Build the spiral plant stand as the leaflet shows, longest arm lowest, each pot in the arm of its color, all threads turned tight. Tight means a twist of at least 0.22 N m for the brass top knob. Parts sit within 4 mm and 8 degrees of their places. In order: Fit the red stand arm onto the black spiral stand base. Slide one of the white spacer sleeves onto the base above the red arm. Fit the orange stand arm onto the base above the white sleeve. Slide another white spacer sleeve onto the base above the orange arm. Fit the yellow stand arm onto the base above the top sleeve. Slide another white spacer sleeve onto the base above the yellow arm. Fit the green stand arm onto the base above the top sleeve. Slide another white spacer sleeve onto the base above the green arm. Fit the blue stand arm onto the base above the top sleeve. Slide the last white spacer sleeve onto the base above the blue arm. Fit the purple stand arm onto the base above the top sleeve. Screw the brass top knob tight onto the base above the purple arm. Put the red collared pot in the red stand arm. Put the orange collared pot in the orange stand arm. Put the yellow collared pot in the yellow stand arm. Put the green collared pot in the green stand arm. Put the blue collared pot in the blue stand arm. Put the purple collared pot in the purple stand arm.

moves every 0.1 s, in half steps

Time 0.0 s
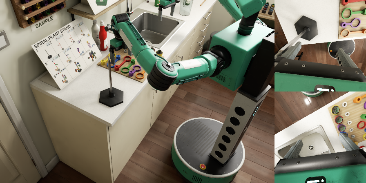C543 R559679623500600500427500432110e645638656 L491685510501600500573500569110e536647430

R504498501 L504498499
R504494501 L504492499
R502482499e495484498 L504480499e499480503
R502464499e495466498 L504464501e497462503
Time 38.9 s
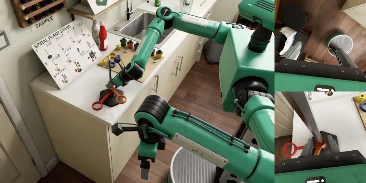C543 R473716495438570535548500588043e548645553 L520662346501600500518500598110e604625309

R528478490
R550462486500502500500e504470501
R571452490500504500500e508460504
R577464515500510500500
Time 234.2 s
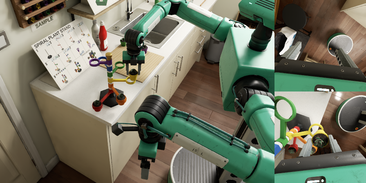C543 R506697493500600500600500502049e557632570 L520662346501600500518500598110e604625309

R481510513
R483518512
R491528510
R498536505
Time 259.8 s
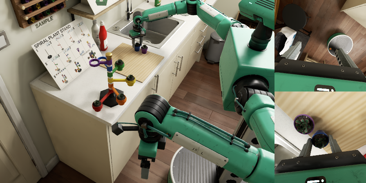C543 R512733618500600500413500450048e602653616 L520662346501600500518500598110e604625309

R502472499
R495448487e494474496
R485424463
R471412436500502500500
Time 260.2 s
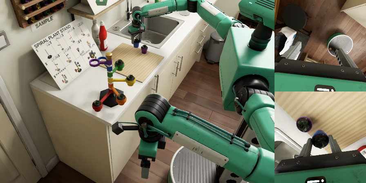C543 R509721613500600500413500451048e601648616 L520662346501600500518500598110e604625309

R459416415
R450422401500504500500
R448432395500504500500
R448436393500504500500
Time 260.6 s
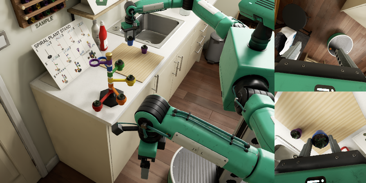C543 R498706592500600500412500453048e591642609 L520662346501600500518500598110e604625309

R449438393500504500500e431466444
R451436392500504500500e434464439
R454434393500506500500e434468434
R455434391498506501500e435472430
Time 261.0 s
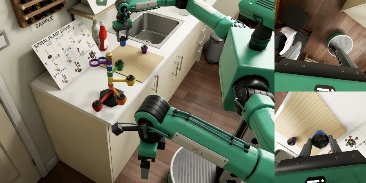C543 R487692569501600500410501457048e578635598 L520662346501600500518500598110e604625309

R456432393498506501500e440472426
R460434393500506500500e442470419
R462432392501508502500
R461440389501510502500
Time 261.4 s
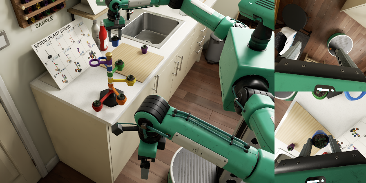C543 R477678546500600500408500461048e566628581 L520662346501600500518500598110e604625309

R459454385500510500500
R458474386498512501500
R457496390498512501500
R465512413500510500500
